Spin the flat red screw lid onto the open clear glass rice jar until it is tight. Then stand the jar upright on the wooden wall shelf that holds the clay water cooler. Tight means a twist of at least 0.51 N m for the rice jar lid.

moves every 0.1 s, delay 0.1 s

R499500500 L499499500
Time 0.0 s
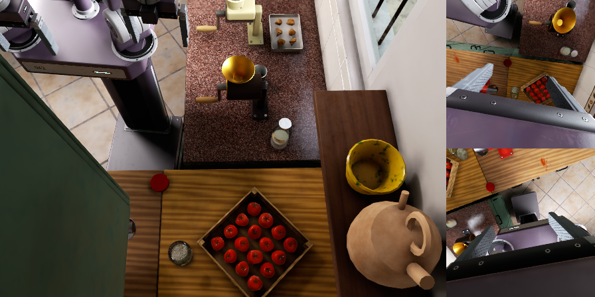C568 R382686390500600500400500509110e347649433 L461686396500600500600500491110e427646441

R499502500 L499502500
R499509500e500509500 L499509500e500509501
R498518501e499518501 L498517500e500518501
R498524501e499522501 L498523500e499523501
R499525500e498521502 L499525500e499522502
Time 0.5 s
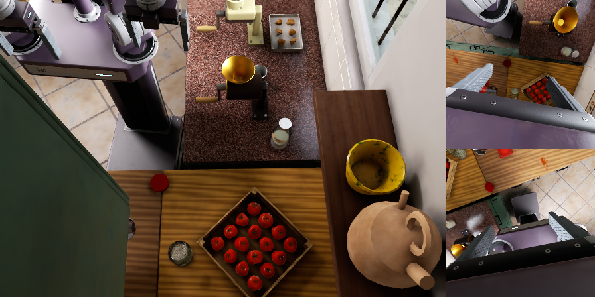C568 R382692390500600500400500509110e347653433 L461692396500600500600500491110e427649442

R499523500e499521501 L499523500e499521501
R499518500e501522499 L499518500e500521499
R499511500e503520496 L499511500e502518498
hold
hold
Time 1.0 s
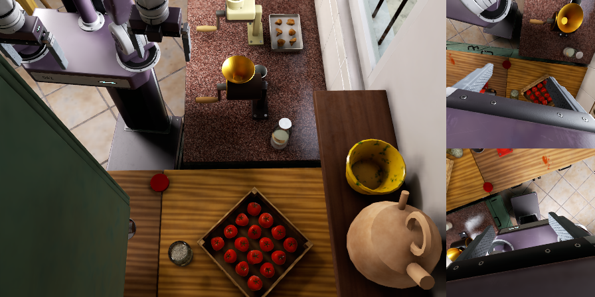C568 R382701390500600500400500509110e348665433 L461701396500600500600500491110e427661441

hold
hold
hold
R502506498500498500490 L498505495500496503500
R505513496499496499500 L498512489501491506500
R511524492498494499500 L498522480502485511500
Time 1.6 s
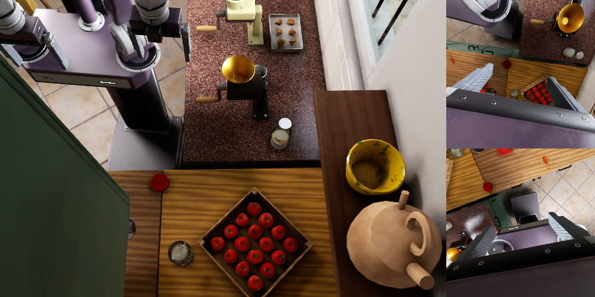C568 R383702389500600500400500508110e348664433 L461702395498600500600502493110e427661441

R516532489498492499500 L497529473502479514500
R519539487498490499500 L497533468502476516500
R520541486497489498500 L496534467502475517500
R520542487497488498500 L496533467501475517500
R520541487497488498500 L496533467501475517500
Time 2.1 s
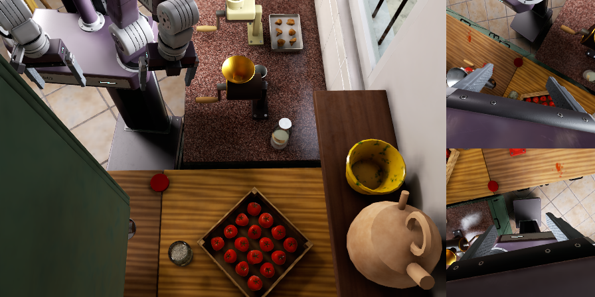C568 R391719384502600497400502493100e349664433 L460717381473596499592526529110e437663429

R519541487497489498500 L496532467501474517500
R519542487497489498500 L496532467502474517500
R520542487497488498500 L497532466501475517500
R521542487497488498500 L498533465501475517500
R521542487497489498500 L498532465501474517500
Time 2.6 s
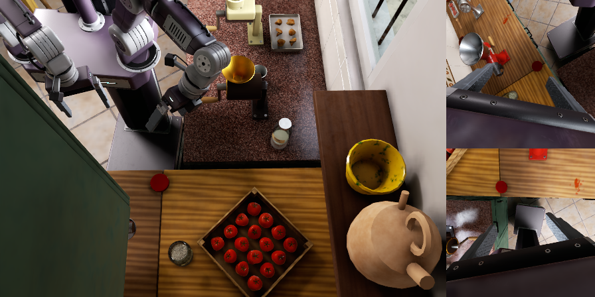C568 R402742377505600493404503472100e355668427 L458735363448584484557548566110e449668419

R520541487497489498500 L499532465502474517500
R520541487496488498500 L499531465502474517500
R520542488496488498500 L500531465501474517500
R520542488497489498500 L500531465501474516500
R520541487497489498500 L501532466502474516500
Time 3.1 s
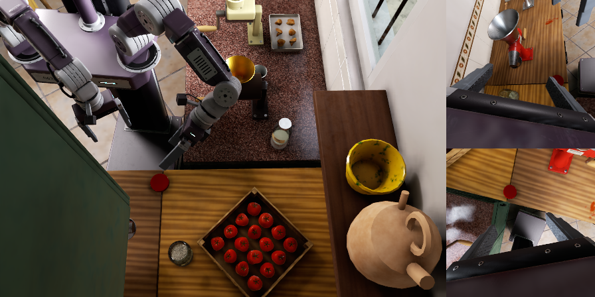C568 R414765370509599490412503452100e365675419 L458752344436566460505555583110e460677410

R521541487497488497500 L501532465502474517500
R521542487497488497500 L502532465502474517500
R520542487497489498500 L503532466501474516500
R520542488496489498500 L503533467501475516500
R519543489496489498500 L502535470502475517500
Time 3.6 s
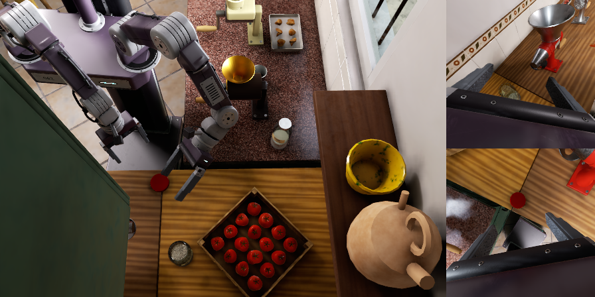C568 R425787363514598488424503435100e375689410 L460769325443549434451544575110e468689401

R517544490497488498500 L503537472502474517500
R515544491497488498500 L504539476502474516500
R513545492497489498500 L504541480502474516500
R511546494497490498500 L504542484502474517500
R508547495497491498500 L503544488502475516500
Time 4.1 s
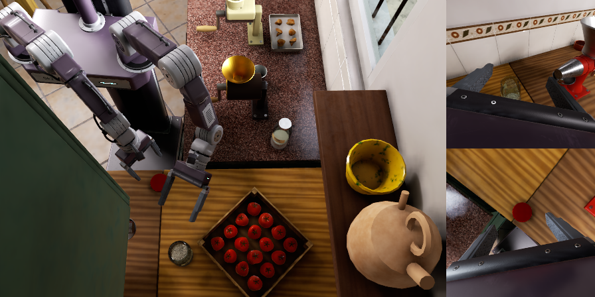C568 R435813357519597487441501419100e384712402 L462792310467536413410516541110e469710387

R505545497498494498500 L502546492502481512500
R503541498 L501546496501487507500
R502531499 L501538499500493503500
R500521501 L500526501
R499510501 L499512501
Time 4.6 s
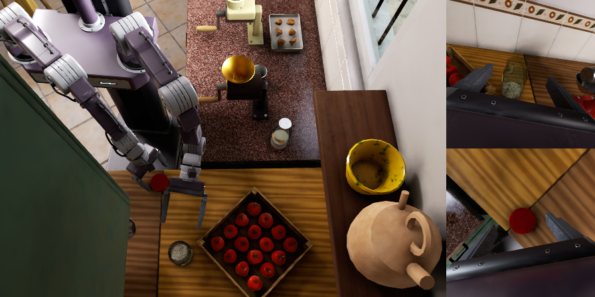C568 R437833355522597487447500415100e386728400 L463814307484534407401500517110e467728381

hold
hold
L499499501
hold
hold
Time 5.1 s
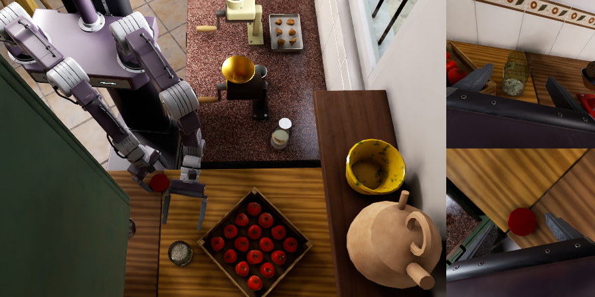C568 R437836355522597486447500415100e386730399 L463817307484534407401500517110e467731381

R499499502 L499499502
R499498503 L498498502
L498497502
hold
hold
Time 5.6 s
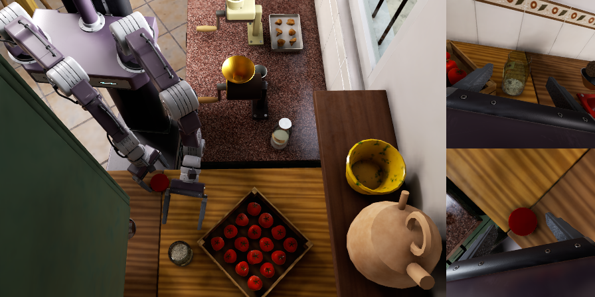C568 R437836356522597486447500415100e386730400 L463817307484534407401500517110e467731381

hold
R499503501 L499503495
R499507501 L498508488
R499513500 L496515477
R499518500 L495520468
R499518500 L495524464
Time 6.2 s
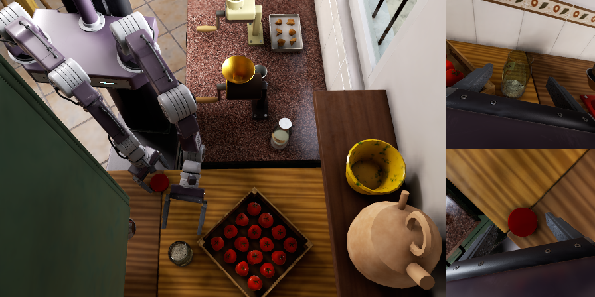C568 R437839356522597486447500415100e386733400 L463821301484534407401500517110e464736379

R499516500 L495524465
R499513501 L496519472
R499510502 L497514479
R499508502 L498509485
R499507501500501500460 L498506489501499500460
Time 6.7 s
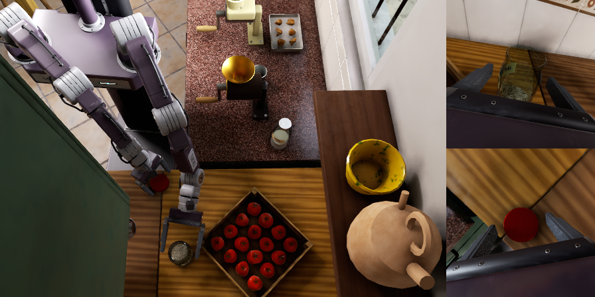C568 R437847355522597486447500415100e385743400 L461832284484534407402500517110e457755379

R500503500499501500460 L499503495501499500460
R499500501499500500460 L499500499500500499460
R499499502500500500460 L499499501499500499460
R499499501500500500490 L500499501500500500490
R499499501500500500490 L500499501500500500490
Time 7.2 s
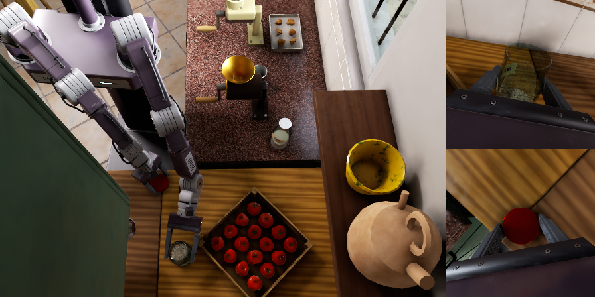C568 R437849355522597486446500416073e385746400 L460834281484534407401500517079e455760380

R499497501500500500490 L499499501500500500490
R499491501
R499483501 L499498502
R499471501500499500500 L497494507
R498462502500496500500 L494489513
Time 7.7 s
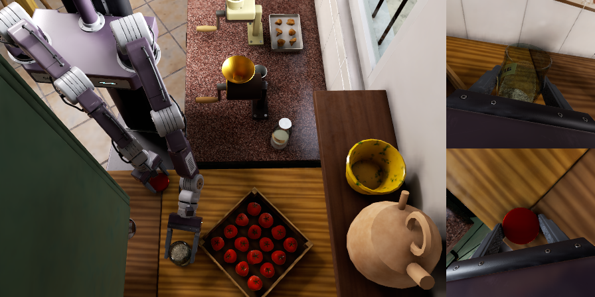C568 R437846355522597486446500416073e386742400 L460834281484535408401500517079e455760380

R497462503500486500500 L489485524500505499500
R496468504500476500500 L485485534499510499500
R495471505500472500500 L484489541499515500500
R495472505501471500500 L484494544500518501500
R494473504501471500500 L484497545500519501500
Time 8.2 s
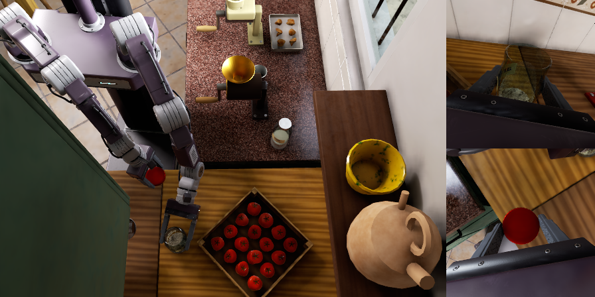C568 R436829356525596492473499404073e384724398 L455830294474535410404501528079e461747379

R493474504500471500500 L483498545499520501500
R490474506500471500500 L481497544499520500500
R488474507500471500500 L479498544500520500500
R486475507500471500500 L476498543500519500500
R484477507500471500500 L474498543500519500500
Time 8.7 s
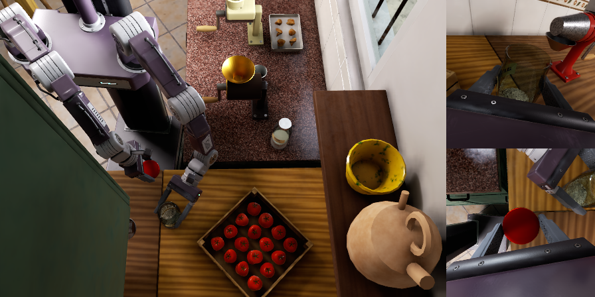C568 R433815358525597506525500403073e379717396 L446829317445535424419500559079e471745385

R484479508500472500500 L473498542500520500500
R483482508500474500500 L472498542500520500500
R486487507500480500500 L471498541500520500500
R490492506500487501500 L470498540500519500500
R494495504500494501500 L470498539499519500500
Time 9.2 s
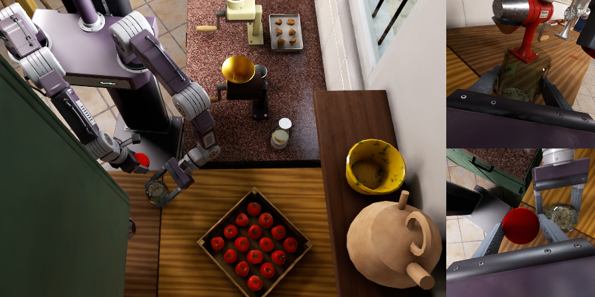C568 R425805361520596517567500426073e376712395 L433829338423535447444500583079e474744387

R497498502500498500500 L471498537500518501500
L475499532500516500500
L479499526500513500500
L484499520500510500500
L488498515500508500500
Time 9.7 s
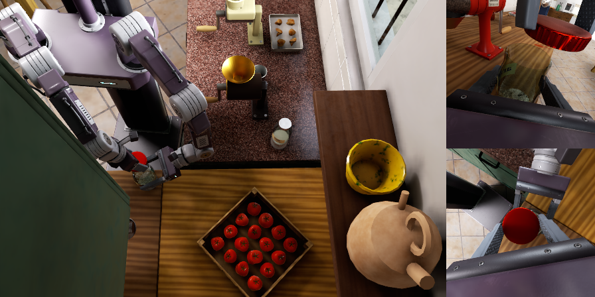C568 R424804361518597518571500429073e376711395 L419829355411535471469500595079e472743385

L493498509
hold
L499499502
hold
hold
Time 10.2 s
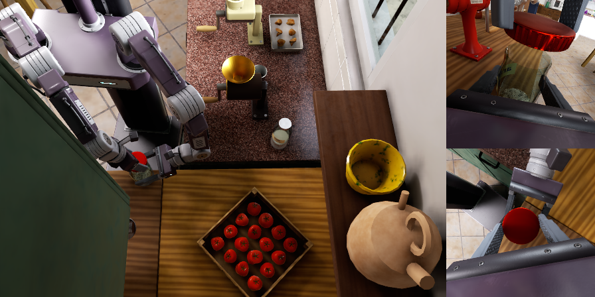C568 R424805361518597518571500429073e376711395 L416829359409535478476500597079e471743384

hold
R499500501
R499502501
R498504501
R498505501
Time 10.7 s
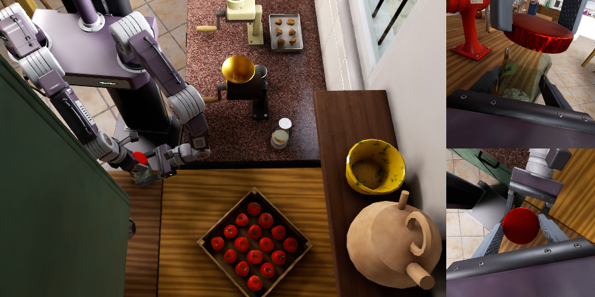C568 R424805361518597518571500429073e376712395 L416829359409535478476500597079e471743384

R498505501
R498505501
R498505501
R499505502
R499505502
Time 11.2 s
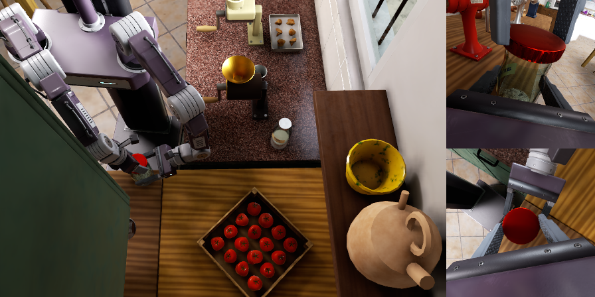C568 R423809361518597518571500429073e376714394 L416829359409535478476500597079e471743384

R499505501
R499504501
R499504501
R499505502
R499505502
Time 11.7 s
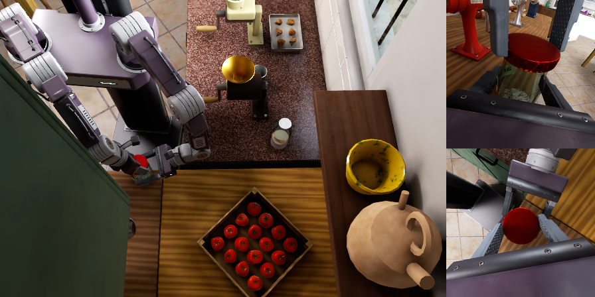C568 R423812361518597518571500429073e376716394 L416829359409535478476500597079e471743384

R499505502
R499506502
R499498501 L499498501500500500500
hold
hold
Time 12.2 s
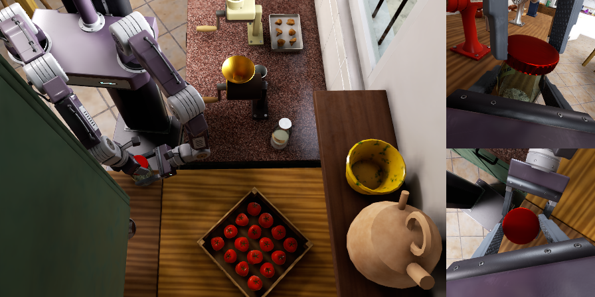C568 R423812361518597518571500429073e377717394 L416830359409535478476500597079e471743384

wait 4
R498499502
R497500502
R496500501
hold
R498501501
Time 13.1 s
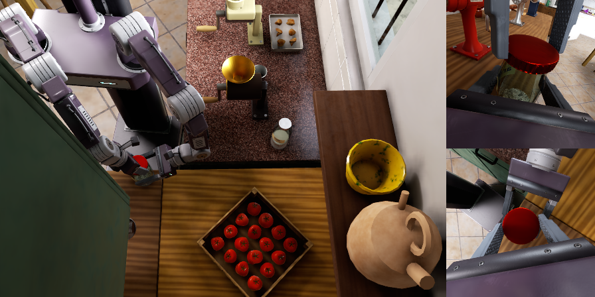C568 R423812361518597518571500429073e376716394 L416830359409535478476500597079e471743384

R499502502
R499503502
R499503502
R499503501
R499503502
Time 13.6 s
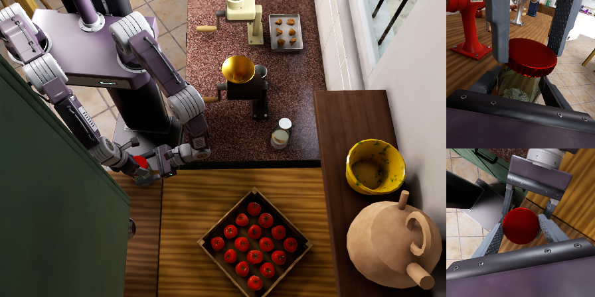C568 R423814361518597518571500429073e376717393 L416830359409535478476500597079e471743384

R499503501
R499503501
R499504502
R499504502
R499499501 L499498501
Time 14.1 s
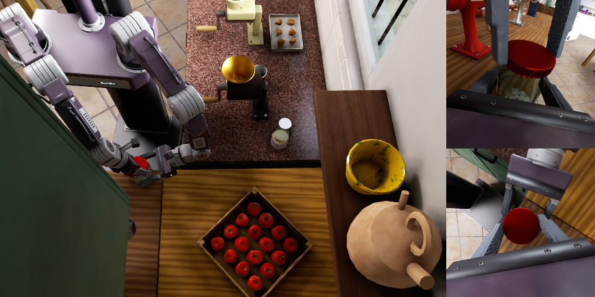C568 R423815361518597519571500429073e376718393 L416830359409535478476500597079e471743384

hold
R499499502
hold
hold
hold
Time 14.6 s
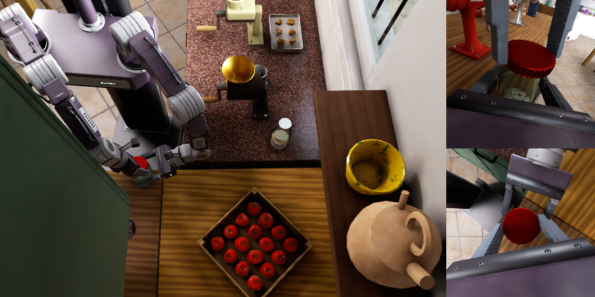C568 R423815361518597518571500429073e376718393 L416830359409535478476500597079e471743384

R499500501500510500500
R499501501500521500500
R499500501500531500500
R499500501500538500500
R499500501500542500500
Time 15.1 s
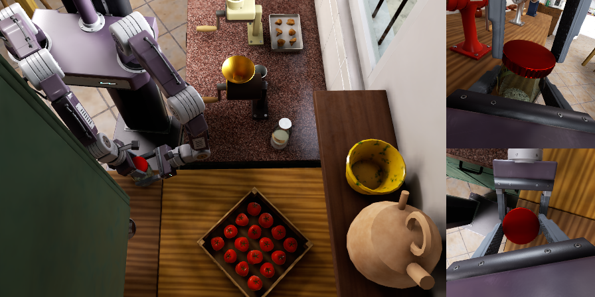C568 R423815361524597511543500410073e375712394 L416830359409535478477500597079e470743384

R499500501500542500500
R499500501501542501500
R499500500501543500500
R499501500500543500500
R498501501500542500500
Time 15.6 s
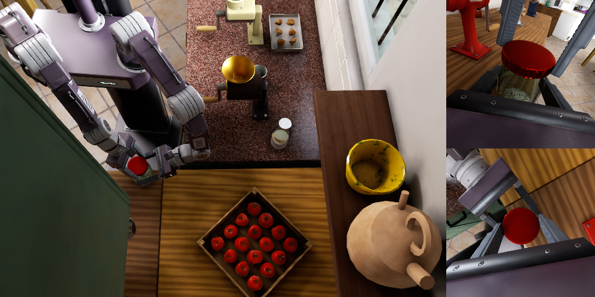C568 R423815360524597491466500406073e377704399 L416830359409535478477500597079e470744384

R498500501501542500500
R498500501501543500500
R498501501501543500500
R498501501500543500500
R498501501500543500500
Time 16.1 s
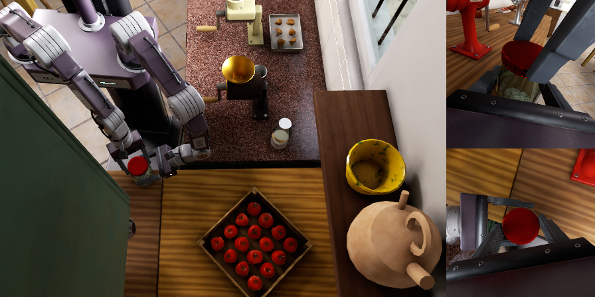C568 R423815360511597476410500456073e382703405 L416830359409535478477500597079e471744384

R497501502501543500500
R497501502501543500500
R497501502500542500500
R498501502500535500500
R498500502500527500500
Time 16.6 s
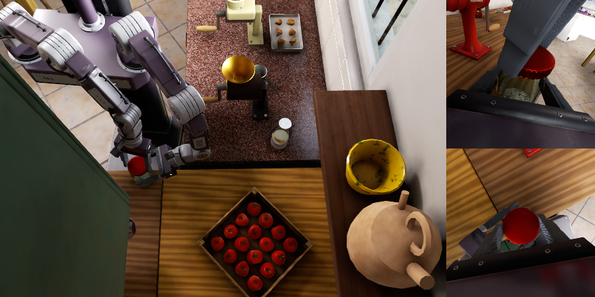C568 R422815360491597475405500531073e387709407 L416830359409535478476500597079e471744384

R498500502500521500500
R498500502500517500500
R498500502500514500500
R499500502500511500500
R499500502500508500500
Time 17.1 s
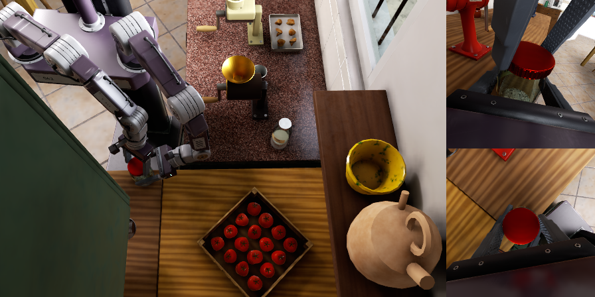C568 R422815360484596479420500559073e389715407 L416830359409535479477500597079e470744384

R499500502500506500500
R499500502501505500500
R499500502501505500500
R499500502500505500500
R499499501500499500500 L499499501500500500500
